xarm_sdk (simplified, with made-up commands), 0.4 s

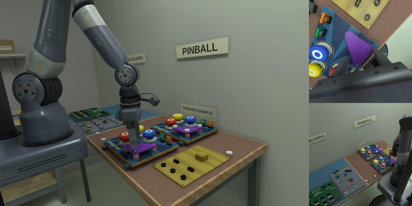R 294 -194 62, 0 0 -100, -62 -78 0, 75. Base. Camera 12 -725 312, 56 80 -21, 80 -59 -9
arm.set_servo_cartesian([293.9, -194.1, 62.5, -180.0, -0.2, -38.6])
arm.set_gripper_position(581)
base.move(0.0, 0.0, 0.0)

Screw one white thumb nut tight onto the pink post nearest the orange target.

arm.set_servo_cartesian([291.8, -137.8, 80.6, -180.1, -0.3, -21.4])
arm.set_gripper_position(520)
